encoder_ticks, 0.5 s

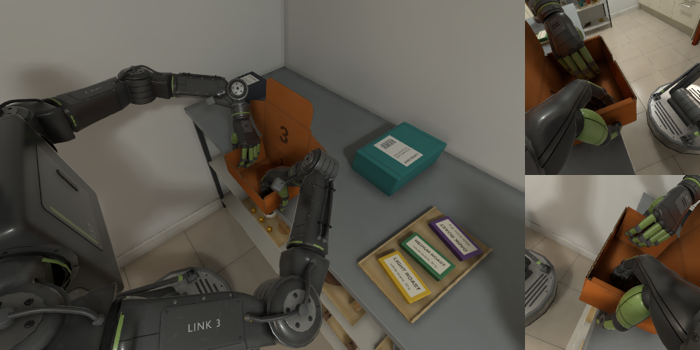R joints 61 25 -62 72 97 -81 -48, 481 -60 840, -23 0 -97, 0 100 0, 62, tips 15 8 125, 21 85 125, 4 86 125, -12 86 121, -28 88 109. L joints 79 32 -92 63 128 -80 -58, 475 130 855, -40 2 -92, 1 100 2, 19, tips 15 -37 123, 21 -70 125, 4 -72 125, -12 -73 122, -27 -71 109. Torso joints 384. Base. Camera 249 -404 1428, 34 56 -75, 81 -58 -7
2746,2330,1346,2867,3150,1129,1505,62,15,8,125,21,85,125,4,86,125,-12,86,121,-28,88,109,2945,2407,1006,2770,3499,1142,1390,19,15,-37,123,21,-70,125,4,-72,125,-12,-73,122,-27,-71,109,384,0,0,2048

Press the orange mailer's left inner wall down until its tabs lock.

2745,2323,1331,2849,3136,1122,1513,61,15,7,125,21,85,126,3,84,126,-15,87,123,-27,87,110,2946,2404,1006,2767,3499,1141,1392,0,19,-62,111,20,-53,121,4,-65,122,-12,-68,121,-27,-67,109,384,0,0,2048
